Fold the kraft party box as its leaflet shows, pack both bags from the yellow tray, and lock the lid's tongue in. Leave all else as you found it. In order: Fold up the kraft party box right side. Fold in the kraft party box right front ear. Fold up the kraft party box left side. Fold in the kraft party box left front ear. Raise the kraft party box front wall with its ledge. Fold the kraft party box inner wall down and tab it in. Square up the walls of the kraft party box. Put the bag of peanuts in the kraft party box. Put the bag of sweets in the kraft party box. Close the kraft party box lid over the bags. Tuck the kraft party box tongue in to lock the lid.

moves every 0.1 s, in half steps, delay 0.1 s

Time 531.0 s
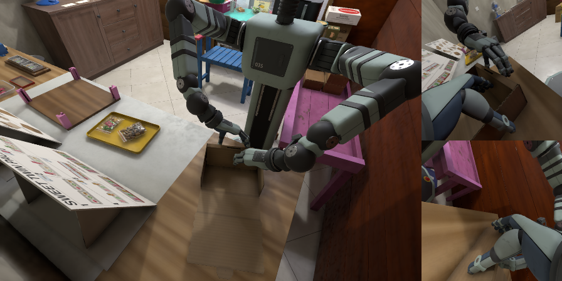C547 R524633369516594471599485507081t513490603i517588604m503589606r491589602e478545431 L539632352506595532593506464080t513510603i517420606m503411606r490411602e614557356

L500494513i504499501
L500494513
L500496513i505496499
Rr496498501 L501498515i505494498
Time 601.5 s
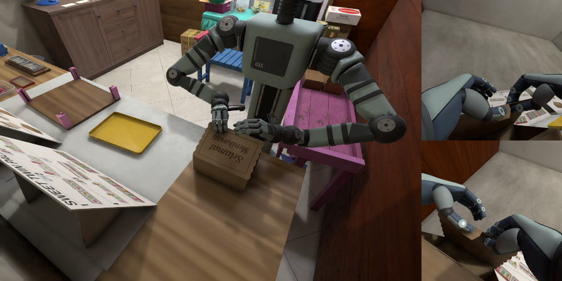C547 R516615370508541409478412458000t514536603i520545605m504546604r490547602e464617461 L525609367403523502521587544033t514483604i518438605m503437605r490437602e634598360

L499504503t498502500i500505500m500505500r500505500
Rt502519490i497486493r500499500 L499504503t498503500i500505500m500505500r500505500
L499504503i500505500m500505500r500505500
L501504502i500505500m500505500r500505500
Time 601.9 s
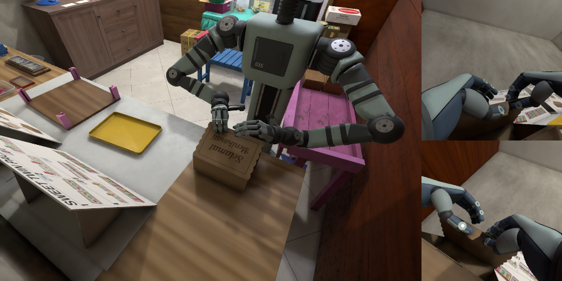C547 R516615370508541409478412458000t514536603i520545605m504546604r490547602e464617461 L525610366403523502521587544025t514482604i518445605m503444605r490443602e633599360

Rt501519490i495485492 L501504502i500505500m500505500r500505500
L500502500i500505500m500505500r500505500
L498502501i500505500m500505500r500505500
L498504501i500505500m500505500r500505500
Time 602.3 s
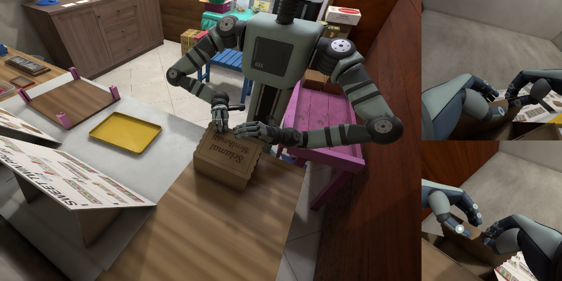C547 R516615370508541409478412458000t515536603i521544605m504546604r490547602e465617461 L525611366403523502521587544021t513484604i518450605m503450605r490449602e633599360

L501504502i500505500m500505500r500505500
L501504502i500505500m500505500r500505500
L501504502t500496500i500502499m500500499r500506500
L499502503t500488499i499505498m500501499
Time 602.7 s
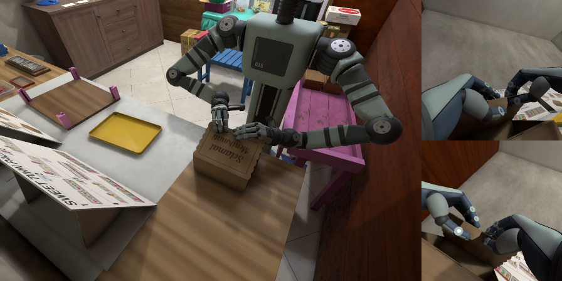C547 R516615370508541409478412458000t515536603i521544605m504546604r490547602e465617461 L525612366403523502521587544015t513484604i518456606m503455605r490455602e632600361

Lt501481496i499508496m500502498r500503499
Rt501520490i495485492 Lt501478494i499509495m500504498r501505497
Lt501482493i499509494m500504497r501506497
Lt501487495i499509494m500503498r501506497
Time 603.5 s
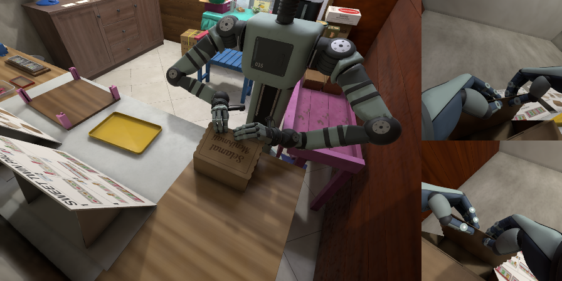C547 R516615370508541409478412458000t515535603i520544604m504546604r490547602e465617461 L525612366403522501521588543000t513471603i518460605m503458604r490458602e632600360

L501492502i499500500m500498500r500499499
L503490501t500501500i500499500m500498500r500498500
L503490501t500503500i500496501m500495501r500495500
L501490502t500509501i500489501m500489501r500493500
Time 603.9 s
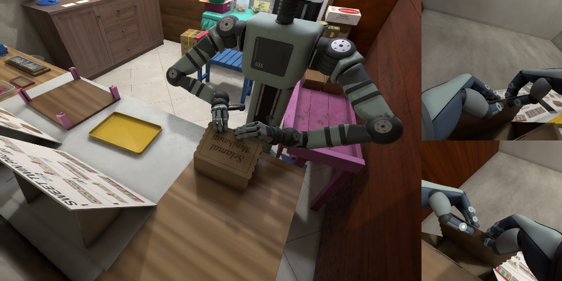C547 R516615370508541409478412459000t515536603i520544604m504546604r490547602e464617461 L525611366403523502521587544005t513476603i517460605m503456603r490456602e633599360

L501490502t500514500i500483501m500488501r500484500
L502490504t500517500i500480500m500486501r500487500
L504492507t500515500i501485500m500489501
L507492514t500505501i501490500r500493500
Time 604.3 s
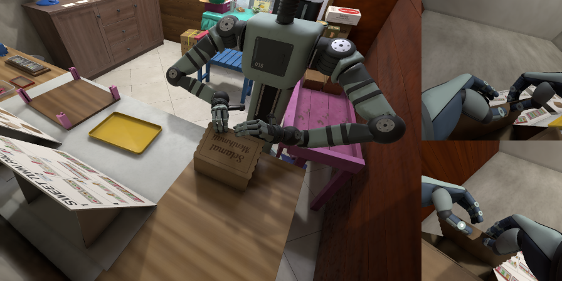C547 R516615370508541409478412458000t515536603i520544604m504546604r490547602e464617461 L525609366403522501521587544030t513488604i517446606m503444605r490443602e633598360

L509484518t500498500
Rt501521489i497485492 L508470512t500494500
L505462497497502499500t500501500i500494500m500493500r500492500
L502466477492504493500t500506500i500491500m500490500r500490500
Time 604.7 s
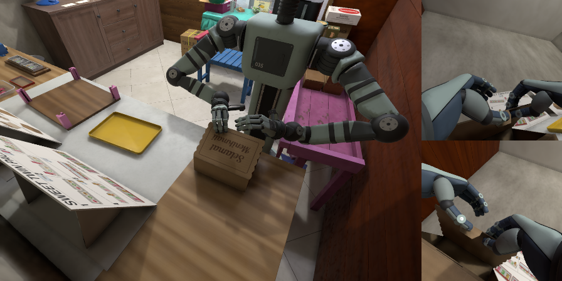C547 R516615370508541409478412458000t514536603i518545604m504546604r489547602e464617461 L527604369403523502521588544042t513491604i518436606m503437605r490436602e636595360

Ri500487494r501499500 L501474466486508489500t500511500i500488500m500488500r500488500
L502488472481512485500t500512500i500488500m500488500r500488500
L499496480477514481500t500510500i500490500m500490500r500490500
Ri497484492 L498500483474516480500t500505500
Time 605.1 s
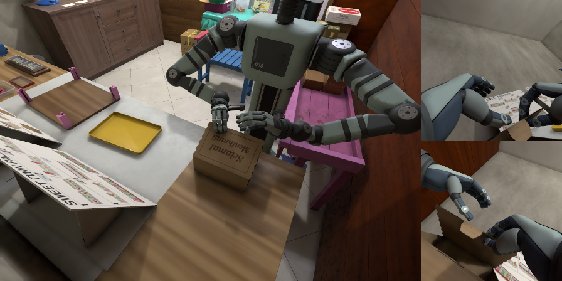C547 R516615370508541409478412458000t514536602i519545605m504546604r490547603e464617461 L527600363405530505530589534064t513501604i518424606m503424605r490424602e640586360

L500502482477516481500
L501500484477516481500
Ri498485493 L499498485477514481500
L498498483475514481500t499500500e502474499
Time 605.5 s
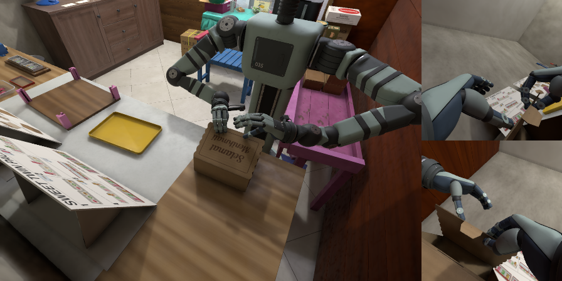C547 R516615370508541409478412458000t514536602i517545605m504547604r490547603e465617461 L527601359411545508546588512074t513505605i518418606m503418605r489418602e643577360

L498502487477514482500t500499500
Rt502520489i496484491m500495497 L501508497487508488500t500498500
L503510505495502496500t500498500
L503506505
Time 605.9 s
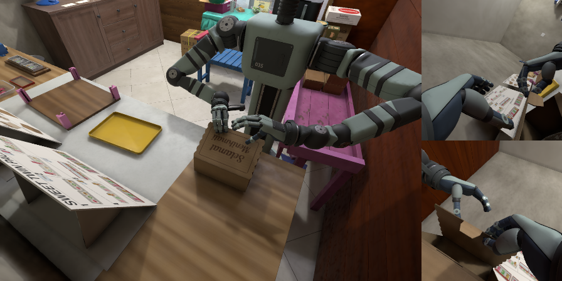C547 R516615370508541409478412458000t514536603i520545605m503546604r490547603e464617461 L527603356418557508557582495073t513504605i518418606m503418605r489418602e644573360

Lt500499500
Ri497485493
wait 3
L502498504
hold
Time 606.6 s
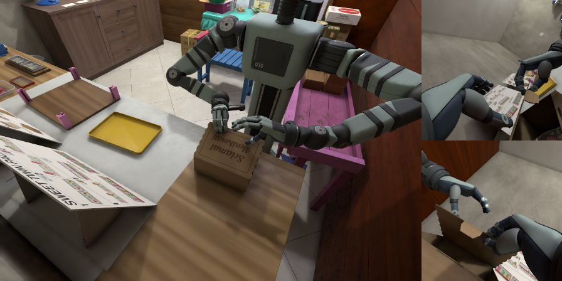C547 R516615370508541409478412458000t514536602i519545605m503547604r490547603e464617461 L527603357418557508557582495072t513503605i518418606m503418605r489418602e644573360

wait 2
Rt501512495i498491496m501497499r500499500
Rt500502499i500498499m500499499r500499500
Rt500499500i500501500m500501500r500501500
hold
Rt500499500i500501500m500501500r500502500
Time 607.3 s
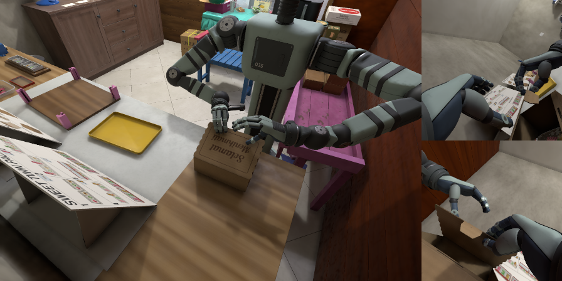C547 R516615370508541409478412458000t514535603i518547605m503548604r490548603e464617461 L528603357418557508557582495072t513503605i518418606m503418605r489418602e644573360

Ri500501500m500501500r500502500
Rt500496500i501504500m500504500r500504500
Rt499491501i500510500m500508501r500507499
Rt499490501m500508501r500507499
Rt499492501i499506500m500505501
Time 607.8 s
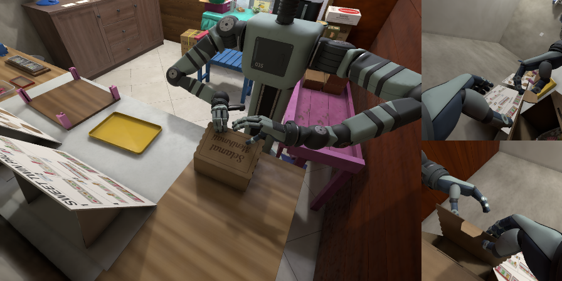C547 R516615370508541409478412458012t513529603i519553605m503553604r490554602e464617461 L528603357418557508557582495072t513503605i518418606m503418605r489418602e644573360

Rt499495501r499502500
Rt500497501
hold
hold
R500496509t500497500i500502500m500503500r500503500
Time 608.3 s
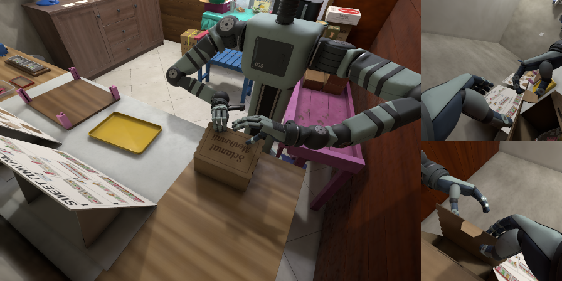C547 R516615370508541409478412458022t513522605i518557605m503557605r489557602e464617461 L528603357418557508557582495072t513503605i518418606m503418605r489418602e644573360

R499490525501498497500t500494500i500506500m500506500r500506500
R499484538502494499500t500491500i500508500m500509500r500509500
R500482543502494499500
R499486538502494499500m500504500 Lt500501499
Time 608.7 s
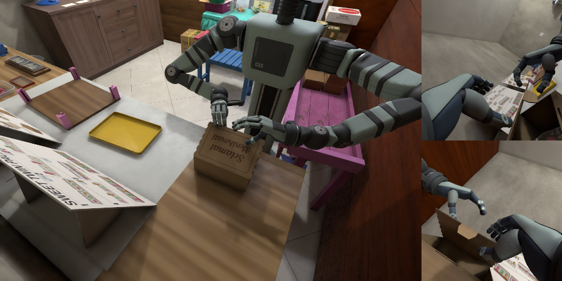C547 R516612376511542410479412457035t513516605i518563605m503563605r489564602e462615464 L528603357418557508557582495072t512503605i518418606m503418605r489418602e644573360

R499492521
hold
hold
R501500502
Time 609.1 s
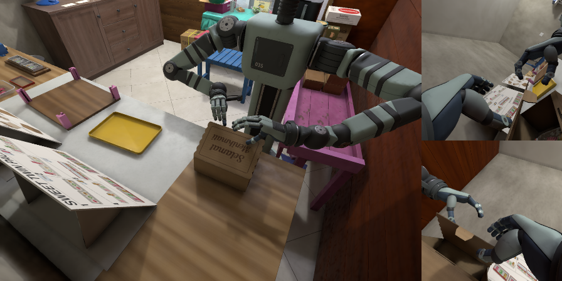C547 R515611379513542410479413456040t513513605i518565605m503566605r489566602e460613468 L528603357418557508557582495072t512503604i518418606m503418605r489418602e644573360

R503500501500498504500t500498500i500503500m500502500r500502500 L502502504
R509500495504490516500t500494500i500506500m500506500r500506500 L504514507
R512500489508482525500t500491500i500509500m500509500r500509500 L506522508
R514500488510480529500t500489500i500511500m500511500r500511500 L505516506t501502501
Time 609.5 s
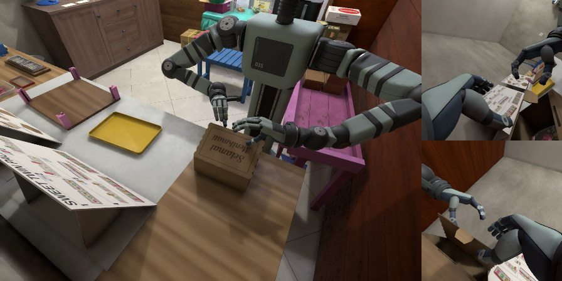C547 R517611378514545412489412453046t513510605i518569605m503569605r489569602e459611468 L528606357418557508557582495072t512503604i518418606m503418605r489418602e644573360

R510504488508484525500t500488500i500511500m500511500r500511500 L503512505
R503516489506488517500t500492500 L503510505
R500520491505492509500 L503508505
R500510496
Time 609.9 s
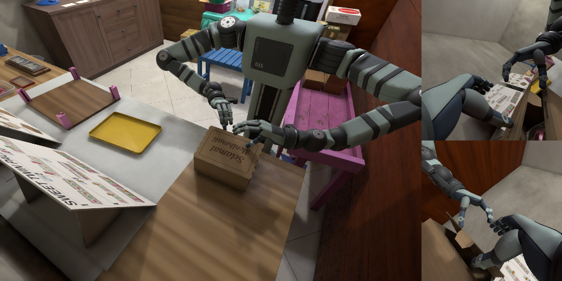C547 R518614375515553416508415448071t512498605i518581605m503581605r489581602e454601468 L529608358418557508557582495073t513504605i518418606m503418605r489418602e644575360

R500502500501500502500 Lt500501499
Lt500500499
hold
R500500500
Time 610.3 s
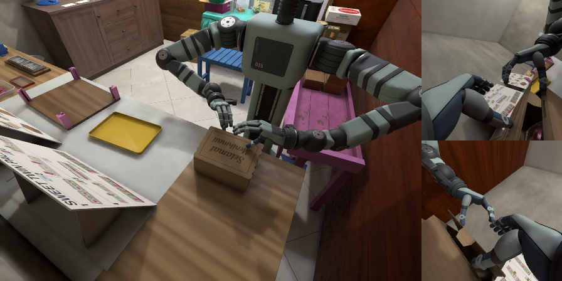C547 R518615375515553417510415447072t512497605i518581605m503581605r489582602e454601468 L529609358418557508557582495072t513503604i518418606m503418605r489418602e644575360

R498502496
R498504496
R499506498
R500508500
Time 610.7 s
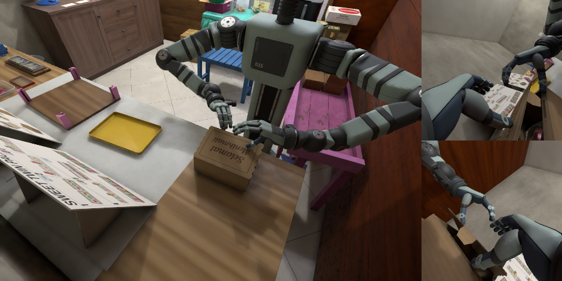C547 R518616374515553417510415447072t512497605i518581605m503581605r489582602e454600467 L529609358418557508557582495072t513503604i518418606m503418605r489418602e644575360

R501510502
R501512502
R503510501t501496499 L500500500500502500500
hold
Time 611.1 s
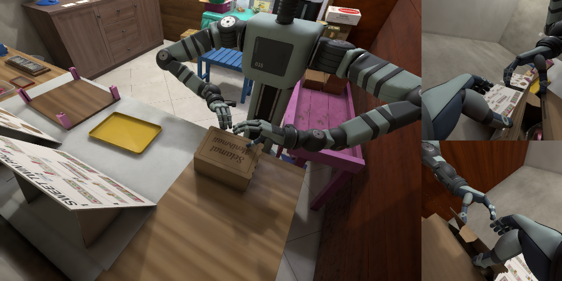C547 R518617374515553417510415447067t512502605i518581605m503581605r489582602e454601467 L529609358418557508557582494072t513503604i518418606m503418605r489418602e644575360

R503506501t501493499
Rt501491499
Rt502490499 L501498502
Rt502489498
R503506501t502488498
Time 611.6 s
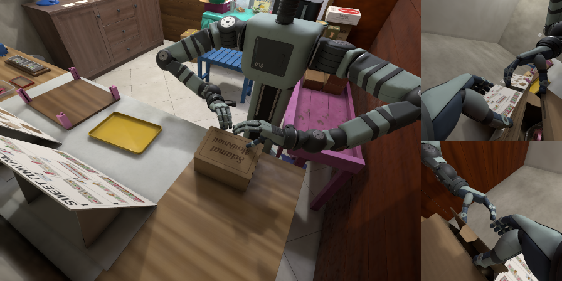C547 R518617375515553417510415447067t511502605i518581605m503581605r489582602e454601467 L529609358418557509557582494072t513503604i518418606m503418605r489418602e644575360

Rt503488497
Rt503487497 L500500500
Rt503486497 L499504498t500500501
Rt503486497 L499504498
Rt503486497 L500502500
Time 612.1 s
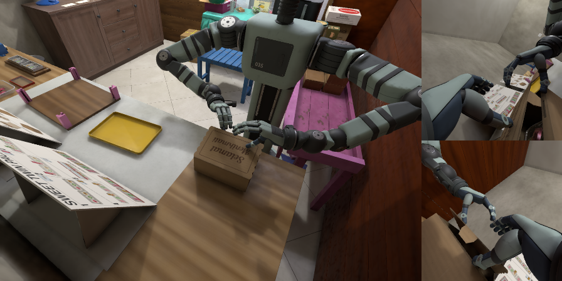C547 R518617375515553417510415448068t512500605i518581605m503581605r489582602e454601467 L529609358418557509557582494072t513503605i518418606m503418605r489418602e643575360

Rt503485497 Lt499500500
R501508502500500500500
Rt503485496 Lt499501499
Rt503485496
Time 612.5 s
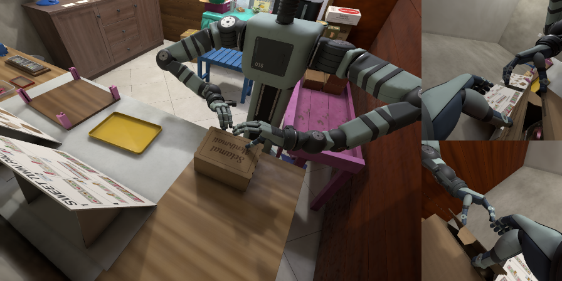C547 R518616375515553416510415448070t513499605i518581605m503581605r489582602e454601467 L529609358418557509557582494071t512502605i518418606m503418605r489418602e643575360

L500500500
Rt502484496
L500500500
Rt502485495
L500500500
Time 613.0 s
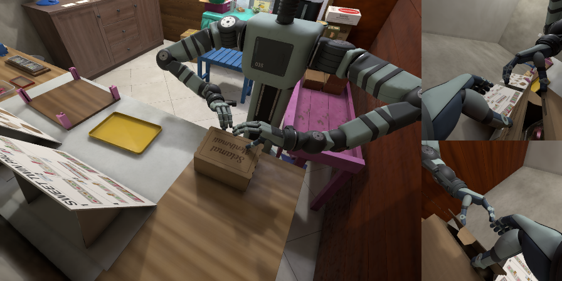C547 R518616375515553416509415448070t513498605i518581605m503581605r489582602e454601467 L529609358418557509557582494072t512503604i518418606m503418605r489418602e643575360

hold
Rt503485495
Rt502486496 L500502500t500501500
Rt502487496 L500504500
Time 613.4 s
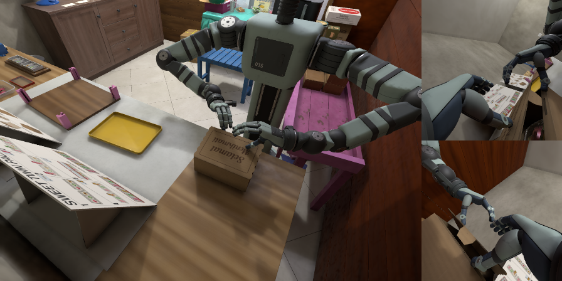C547 R518616375515553417510415448071t513498604i518581605m503581605r489582602e454601468 L529609358418557509557582494072t512503604i518418606m503418605r489418602e643575360

L500506500
Rt504487496 L501508502
L502510504t501501500
Rt503487497 L500508504
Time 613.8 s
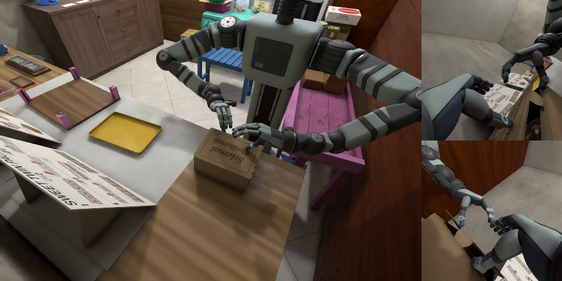C547 R518617375515553417510415448071t514498603i518581605m503581605r489582602e454601468 L529611358418557509557582494072t512503605i518418606m503418605r489418602e643576360

hold
Rt501488497 L501502502
hold
hold
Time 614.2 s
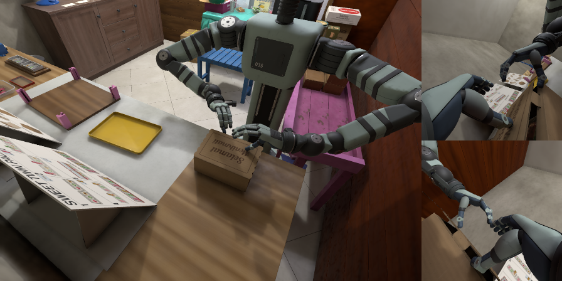C547 R518617375515553417510415448071t514498603i518581605m503581605r489582602e454601468 L529612358418557509557582494072t513503605i518418606m503418605r489418602e642577360

R502508499 L501500502
R501508497t501488497 L502502504t500501499
R498508496t501488497
R498508496 L501502502
Rt500489497 L501506502
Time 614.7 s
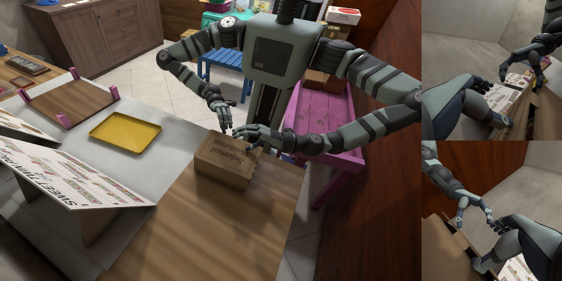C547 R518616374515553417510415448072t514497603i518581605m503581605r489582602e454601467 L529613358418557509557582494072t513503604i518418606m503418605r489418602e642577360

L501508502
Rt499489497 L501506502
L501506502
Rt498489497 L499506503
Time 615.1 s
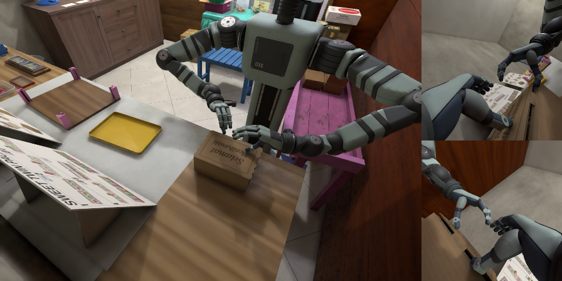C547 R518616374515553417509415448072t514496602i518581605m503581605r489582602e454601467 L529614358418557509557582494072t513503604i518418606m503418605r489418602e642578360

L499506503t501502501
Rt498489497 L501504502
Rt498488497
Rt497488497
